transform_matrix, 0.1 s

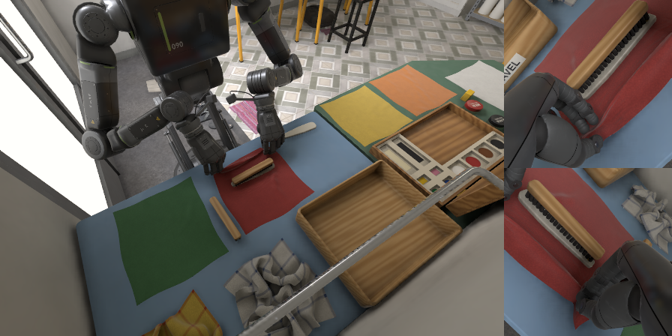R 377 -91 35, 0 0 -100, 97 26 0, 0, tips 14 40 124, 18 48 125, 4 48 126, -12 47 122, -28 49 110. L 384 88 15, 0 0 -100, -97 25 0, 10, tips 15 -34 124, 21 -60 125, 4 -56 125, -13 -49 122, -28 -54 110. Base. Camera 824 -219 663, -50 28 -82, 52 85 -2
right matrix: -0.257 0.966 -0.001 0.377 0.966 0.257 0.003 -0.091 0.003 -0.001 -1.000 0.035; gripper: 0.000; thumb: 0.014 0.040 0.124; index: 0.018 0.048 0.125; middle: 0.004 0.048 0.126; ring: -0.012 0.047 0.122; little: -0.028 0.049 0.110
left matrix: -0.250 -0.968 -0.004 0.384 -0.968 0.250 -0.004 0.088 0.005 0.003 -1.000 0.015; gripper: 0.010; thumb: 0.015 -0.034 0.124; index: 0.021 -0.060 0.125; middle: 0.004 -0.056 0.125; ring: -0.013 -0.049 0.122; little: -0.028 -0.054 0.110
base: 0.000 0.000 0.000

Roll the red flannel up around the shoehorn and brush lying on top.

right matrix: -0.257 0.966 -0.002 0.377 0.966 0.257 0.003 -0.091 0.003 -0.001 -1.000 0.035; thumb: 0.018 0.062 0.115; index: 0.019 0.036 0.120; middle: 0.005 0.041 0.122; little: -0.028 0.050 0.109
left matrix: -0.250 -0.968 -0.011 0.383 -0.968 0.250 0.001 0.089 0.001 0.011 -1.000 0.012; gripper: 0.002; thumb: 0.015 -0.039 0.124; index: 0.021 -0.055 0.125; middle: 0.004 -0.052 0.125; ring: -0.013 -0.048 0.122; little: -0.028 -0.050 0.109
